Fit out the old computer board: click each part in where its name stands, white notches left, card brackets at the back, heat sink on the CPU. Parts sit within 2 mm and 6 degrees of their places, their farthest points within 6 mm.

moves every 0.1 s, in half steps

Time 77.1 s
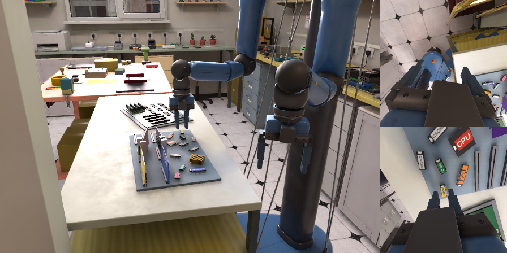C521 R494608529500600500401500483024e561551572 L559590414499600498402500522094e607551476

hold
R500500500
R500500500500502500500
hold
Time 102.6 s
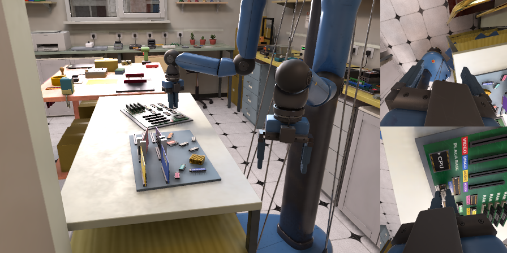C521 R482606590500600500414500449014e561551575 L559590414499600498402500522094e607551476

hold
hold
hold
R500510500500502500500
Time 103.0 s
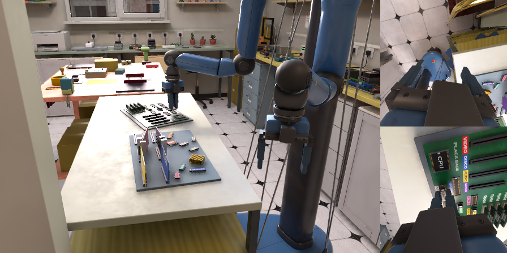C521 R482607590500600500414500449014e561551575 L559590414499600498402500522094e607551476

R502518501
R502518501
R500512500
R500506500
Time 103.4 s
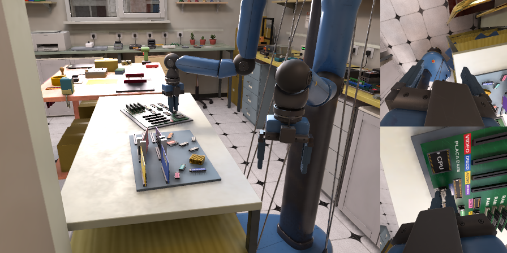C521 R482610590500600500414500450014e561551575 L559590414499600498402500522094e607551476

hold
hold
R500522500
R500538500
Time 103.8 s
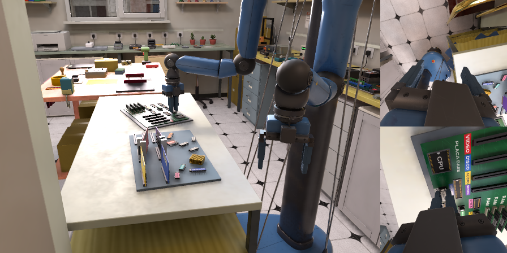C521 R482610590500600500414500450014e561551575 L559590414499600498402500522094e607551476

R500540500
hold
hold
hold
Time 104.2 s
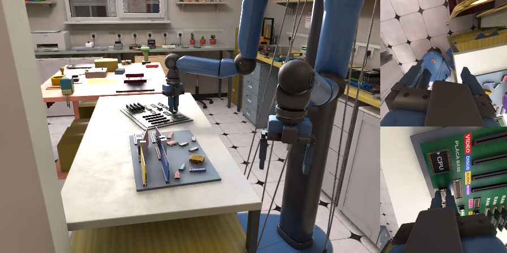C521 R482610590499600500414499450014e560551575 L560590414499600499402499522094e607551476

R500530500
R499522502
R499514502
R499508502
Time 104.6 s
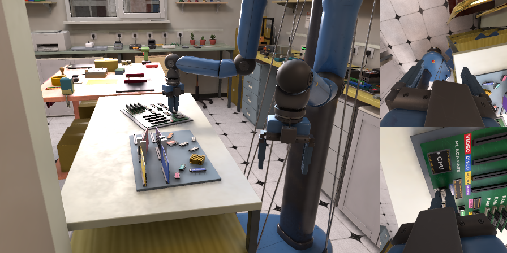C521 R482610590500600500414500450014e561552575 L559590414499600499402500522094e607552476

R500502500
R500500500
R499496502
R499494502
hold
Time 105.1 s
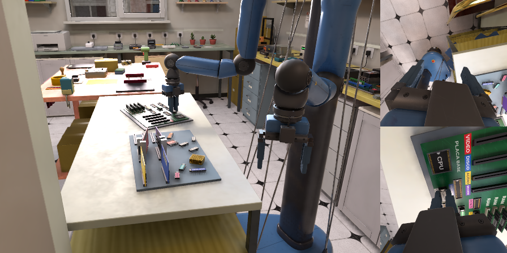C521 R482610590500600500414500450014e561552575 L559590414499600498402500522094e607552476

hold
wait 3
R499494502500500500510
R499494502500500500509
hold
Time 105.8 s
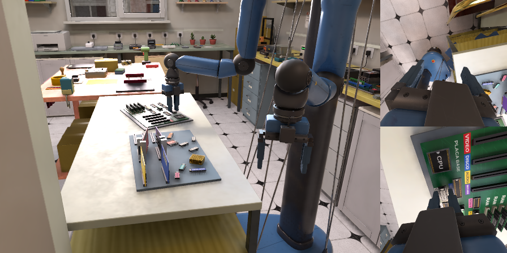C521 R482610590500600500414500450023e561551575 L559590414499600498402500522094e607551476

hold
R501492498
R502478497
R503470483500506500500
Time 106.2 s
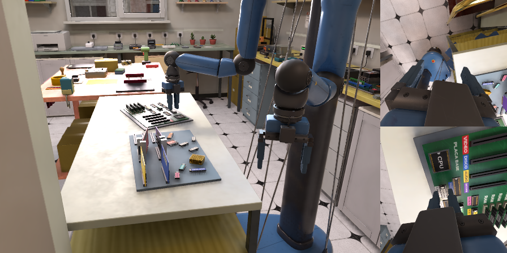C521 R482606590500600500413500450023e561551575 L559590414499600498402500522094e607551476

R508468465500514500500
R514476443500522500500
R518488419500530500500
R522496405500536500503
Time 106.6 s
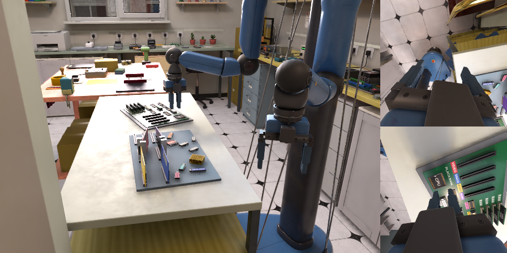C521 R486602575500600500405500468023e565551574 L559590414499600498402500522094e607551476

R523498403500538500500
R521500402498538499500
R521500402498538499500
R522498401497538501500
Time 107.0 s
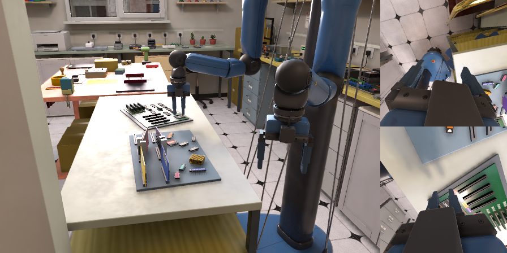C521 R491602553500600501400500496026e567551575 L559590414499600498402500522094e607551476

R521498402497538501500
R521498402498536499500
R522500401498536499500
R520502399498538499500
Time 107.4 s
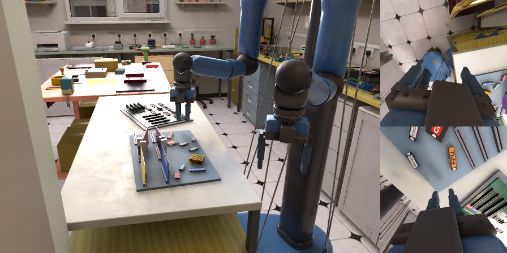C521 R496602532500600500403500524026e564551574 L559590414499600498402500522094e607551476

R519502401498538499500
R519502401499538502500
R521504402499538502500
R522504401498538499500
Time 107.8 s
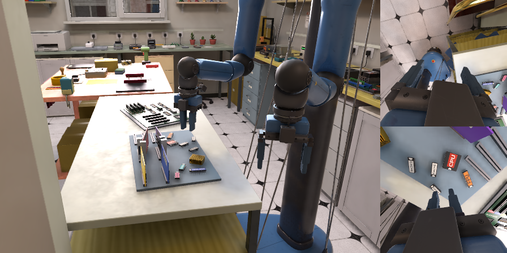C521 R501603510499600501414499551026e557551568 L559590414499600498402500522094e607551476

R519504401498538499500
R518506407498534499500
R516508421498528499500
R512512444498522499500
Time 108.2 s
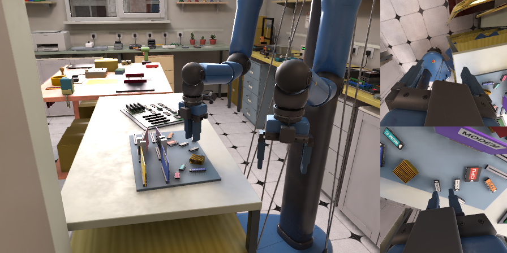C521 R505604491500600501429500570026e551549557 L559590414499600498402500522094e607551476

R507520469497514501500
R504520486
R501514494500502500500
hold
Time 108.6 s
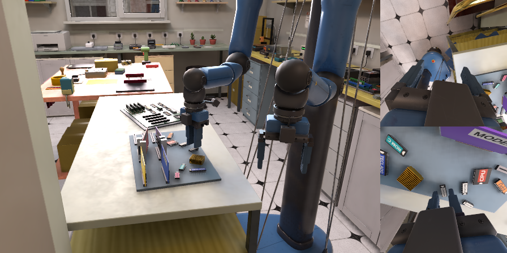C521 R505608488500600500433500574026e550548554 L559590414499600498402500522094e607551476

hold
R500500500
hold
hold
R499510502
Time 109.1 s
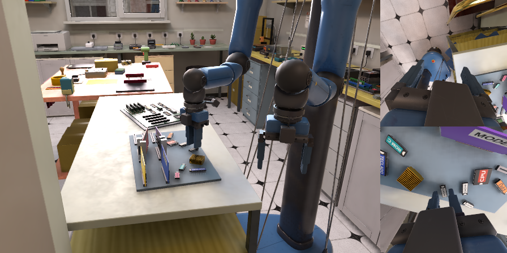C521 R505608488500600500433500574026e550548554 L559590414499600498402500522094e607551476

R497520501
R498518499
R498510499
R500504500
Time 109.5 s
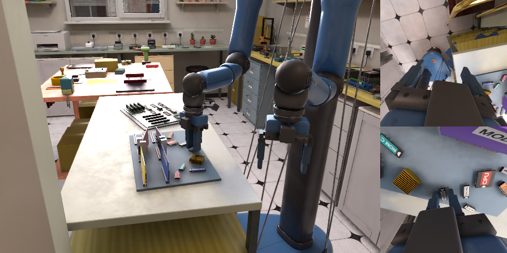C521 R505612488500600500432500574026e550548554 L559590414499600498402500522094e607551476

hold
R502500501500500500474
hold
R500500500
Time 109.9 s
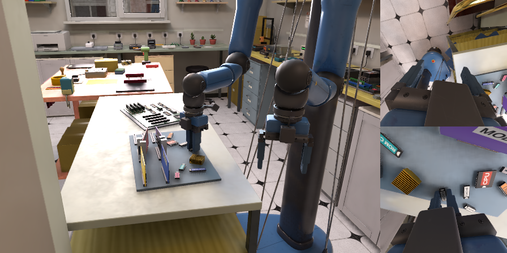C521 R505612488500600500432500574014e550548554 L559590414499600498402500522094e607551476

hold
hold
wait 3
R500486500
R500472504500498500500
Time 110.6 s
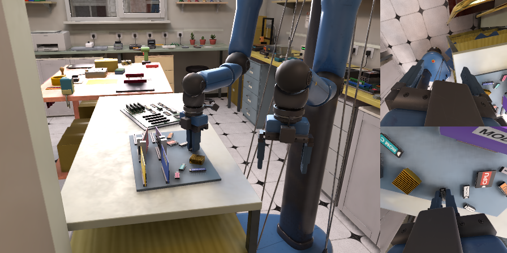C521 R505611488500600500432500574014e550548554 L559590414499600498402500522094e607552476

R495462523500492500500
R490460543500486500500
R483472569500476500500
R477486589500470500500
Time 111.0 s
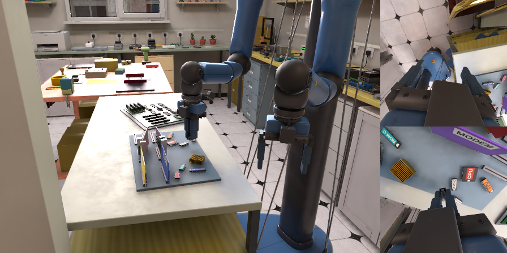C521 R503603497500600500424500565014e552550560 L559590414499600499402500522094e607551476

R475494600500466500500
R474496602502466501500
R475498600502466501500
R475498600502466501500
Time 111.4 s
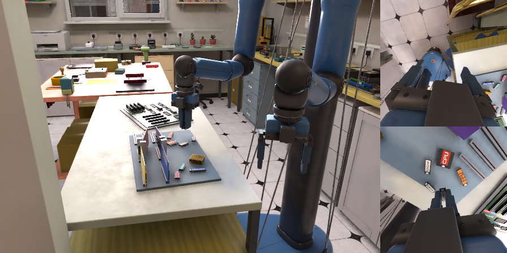C521 R497602520500600499410500544014e559551570 L559590414499600498402500522094e607551476

R474498602502464501500
R474498602502464501500
R473500601502466501500
R473500601502466501500
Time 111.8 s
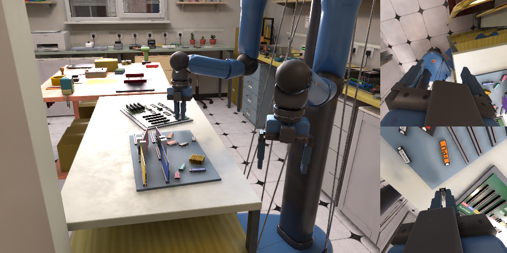C521 R491602542500600499402500518014e564551574 L559590414499600498402500522094e607551476

R474498602502466501500
R474498602503466499500
R473498601503464499500
R473498601502464501500
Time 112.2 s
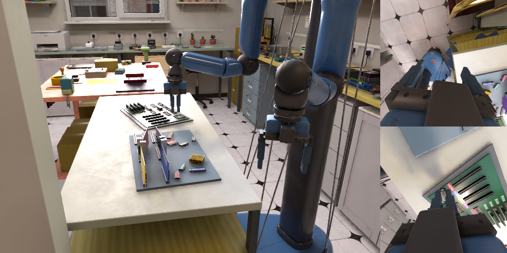C521 R486601564500600499400500491014e564551574 L559590414499600498402500522094e607551476

R474500602502466501500
R474500602502466501500
R473500601502466501500
R473502596502466501500
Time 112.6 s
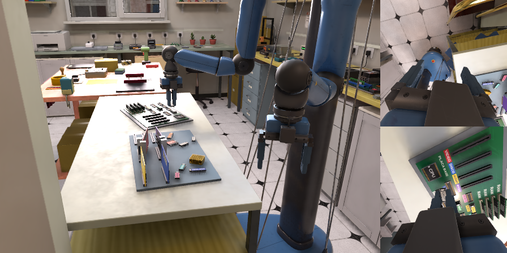C521 R480601586500600499406500466014e559551575 L559590414499600498402500522094e607551476

R477508582503472499500
R481514564503480499500
R487520539502486501500
R494524517
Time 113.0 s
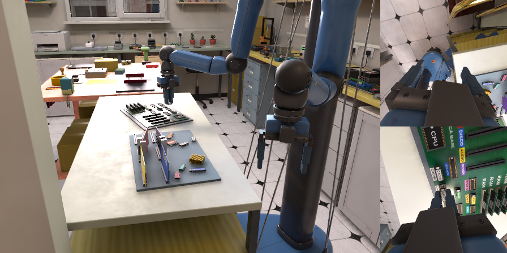C521 R476604600500600500413500450014e552551578 L559590414499600498402500522094e607551476

R500518504500498500500
R500508500
hold
R500500500
hold
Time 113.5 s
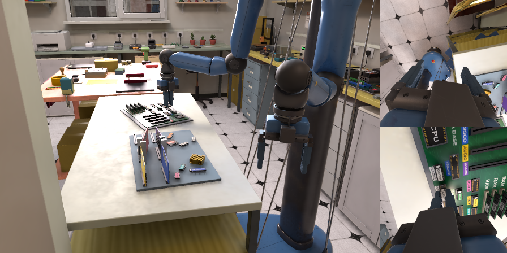C521 R476607601500600500414500449014e552551578 L559590414499600498402500522094e607551476

hold
R500510500
R502518501
R502516501
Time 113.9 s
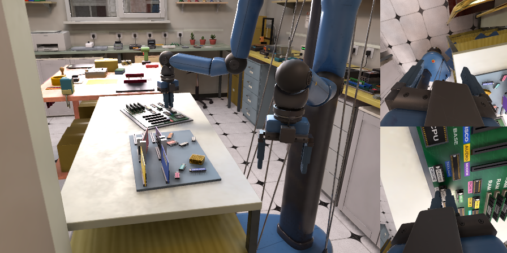C521 R476609601500600500414500449014e552551578 L559590414499600498402500522094e607552476

R500512500
R500508500
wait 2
R500504500500500500500
R500508500
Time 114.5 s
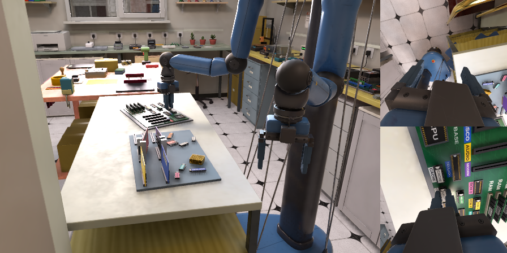C521 R476610601500600500414500449014e552551578 L559590414499600498402500522094e607551476

R500522500
R500538500
R499540502
hold
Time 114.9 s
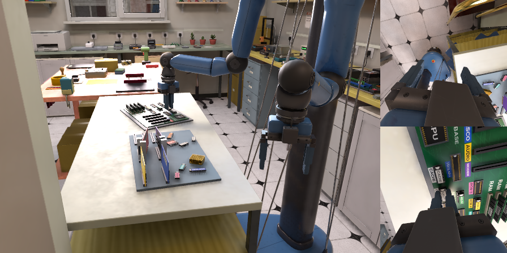C521 R476610601499600500414499449014e552550578 L560590413499600499402499522094e607551476

hold
hold
R500530500
R500522500
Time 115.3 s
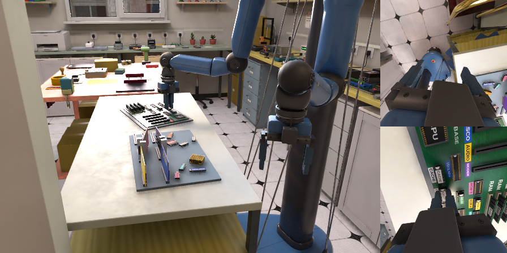C521 R476610601499600500414499449014e552551578 L560590414499600499402499522094e607551476

R500514500
R500508500
R499504502
R499500502
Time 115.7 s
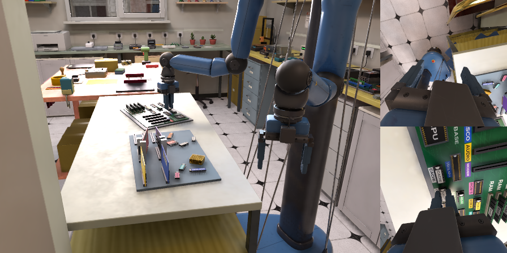C521 R476610601500600500414500449014e553551578 L559590414499600498402500522094e607552476

R499496502
R499494502
hold
hold
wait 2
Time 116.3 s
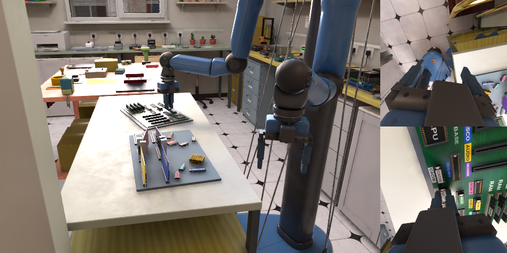C521 R476610601500600500414500449014e553551578 L559590414499600498402500522094e607552476

hold
R500494500500500500510
R500494500500500500509
hold
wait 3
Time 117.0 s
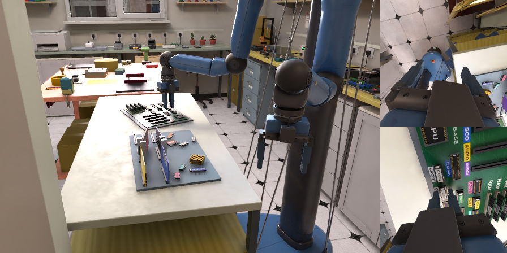C521 R476609601500600500414500449023e553551578 L559590414499600498402500522094e607551476

R500494500
R501482498
R506470487
R510460469500500500503
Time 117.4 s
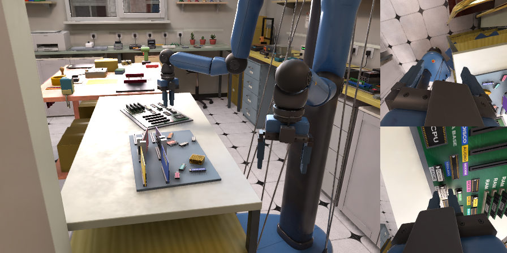C521 R476606600500600500414500450023e553551578 L559590414499600498402500522094e607551476

R519466443
R526484420
R530498406500504500500
R531500401500512500500
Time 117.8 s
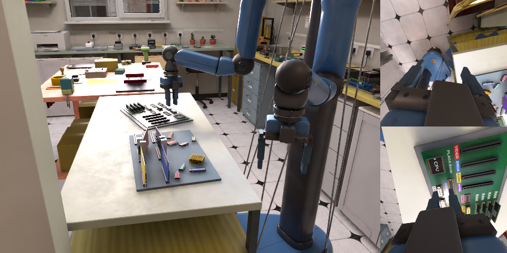C521 R482601584500600501413500450026e561551575 L559590414499600498402500522094e607552476

R532502400498520499500
R532502400498528499500
R532502400498532499500
R531502401497532501500
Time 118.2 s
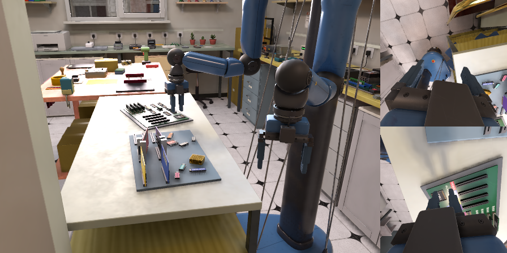C521 R489601562500600501405500468026e567551575 L559590414499600498402500522094e607551476

R531502401497532501500
R530502399498534499500
R531504397498532499500
R530504399500528500500
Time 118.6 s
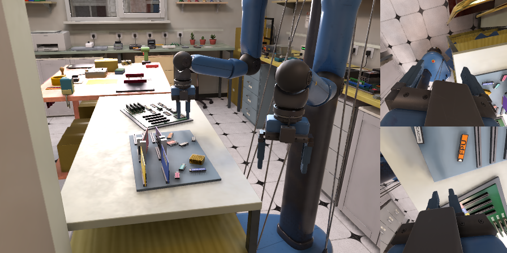C521 R496602540500600500400500492026e567551576 L559590414499600498402500522094e607551476

R529504400500522500500
R531506401
R528508409
R523512425
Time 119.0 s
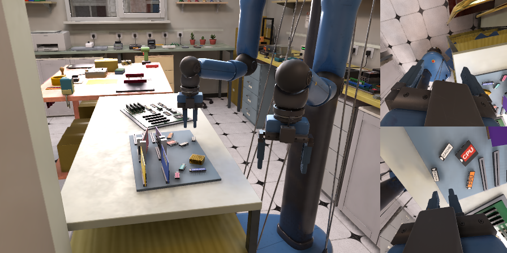C521 R503603519500600501400500501026e561551572 L559590414499600498402500522094e607551476

R515516446
R508520468
R504520486
R500512496
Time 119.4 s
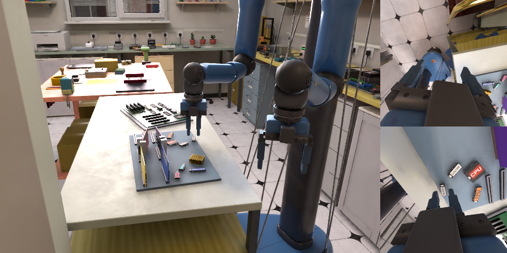C521 R505607511500600501400500502026e559551569 L559590414499600498402500522094e607551476

hold
R500500500
hold
hold
R500510500
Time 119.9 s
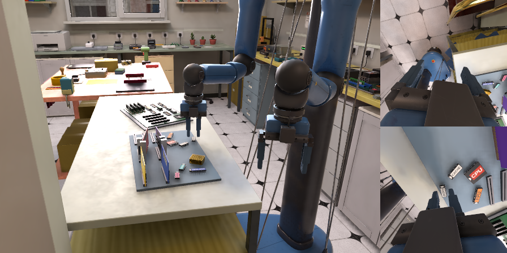C521 R505608510500600501400500502026e559551569 L559590414499600498402500522094e607551476

R500520500
R500518500
R500512500
hold
